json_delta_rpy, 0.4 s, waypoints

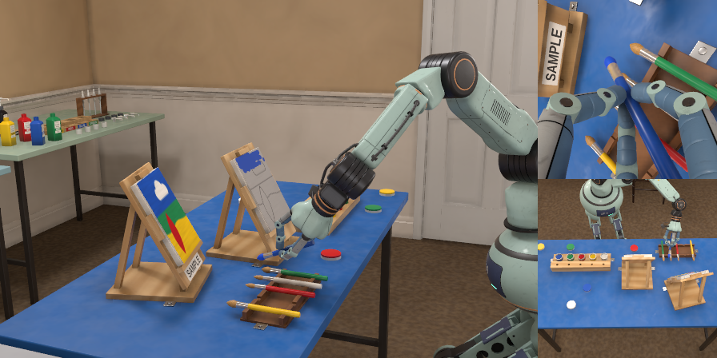R 560 308 99, 57 -31 -76, -72 25 -65, 8, tips 0 -10 145, 12 6 146, -11 5 146. Base. Camera 427 1634 608, 12 -96 -25, -99 -12 -1

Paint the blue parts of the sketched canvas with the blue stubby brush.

{"arm": {"position": {"x": -20.8, "y": -94.5, "z": 28.1}, "rotation": {"roll": -1.2, "pitch": 5.7, "yaw": -9.7}, "grip": 0.00, "thumb": {"thumb_x": 0.0, "thumb_y": 4.6, "thumb_z": -2.6}, "index": {"index_x": -10.8, "index_y": -4.8, "index_z": -6.0}, "middle": {"middle_x": 10.9, "middle_y": -4.9, "middle_z": -6.0}}, "base": {"forward": -0.2, "left": 0.0, "turn_left": 0.0}}
